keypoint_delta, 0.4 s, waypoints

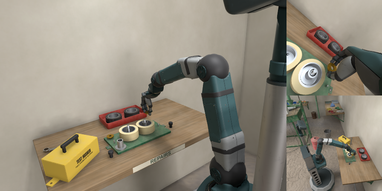R -9 477 1068, 0 100 1, -46 -1 89, 29, tips 15 25 124, 24 68 125, 6 70 126. Base. Camera 1434, -2 34 94, 100 7 0

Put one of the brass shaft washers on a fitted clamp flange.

R481501453495500513505501483t501513497i499493499m500492497 B500500500
